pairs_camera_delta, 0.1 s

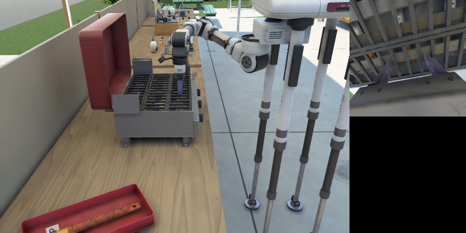R 25 -126 1366, 2 89 45, 4 -45 89, 83. Base. Camera 674, -3 -89 -45

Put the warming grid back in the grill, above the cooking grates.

position x=+1 y=-12 z=-1 | base forward=+0 left=+0 turn_left=+0.0
